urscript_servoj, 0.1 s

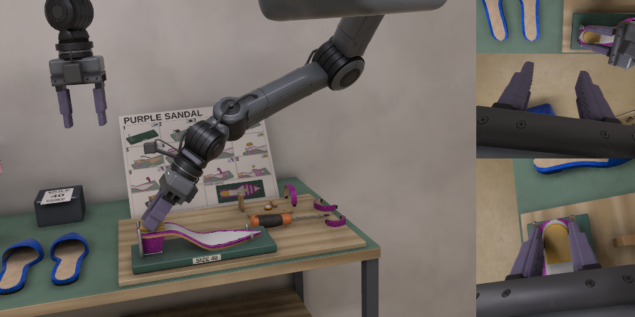R joints 36 19 -81 83 -19 -32 -127, 450 91 105, 37 52 -77, 82 -58 0, 34. L joints 104 30 -117 96 -69 9 -70, 509 175 335, 1 -1 -100, -71 -71 0, 56. Torso joints 664. Base. Camera -415 716 504, 67 -70 -25, -74 -67 -7
servoj([0.6353, 0.3273, -1.4077, 1.4509, -0.3382, -0.5607, -2.2216]) # right
rq_move(162) # right
servoj([1.8080, 0.5247, -2.0381, 1.6817, -1.1966, 0.1619, -1.2171]) # left
rq_move(103) # left
set_torso([0.664])
set_base([0.000, 0.000, 0.0000])

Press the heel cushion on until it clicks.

servoj([0.6366, 0.3295, -1.4057, 1.4573, -0.3423, -0.5648, -2.2182]) # right
rq_move(169) # right
set_base([0.000, 0.000, 0.0001])
